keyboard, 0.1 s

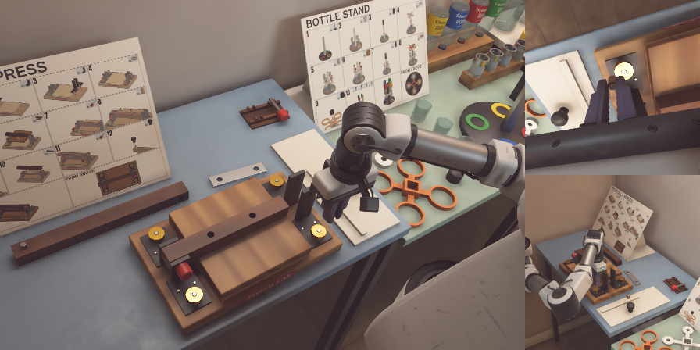R 224 761 596, 0 100 1, -86 1 -51, 11. Base. Camera 1666, 9 74 66, 99 -12 0

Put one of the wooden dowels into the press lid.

> a25 r9 s6 x4
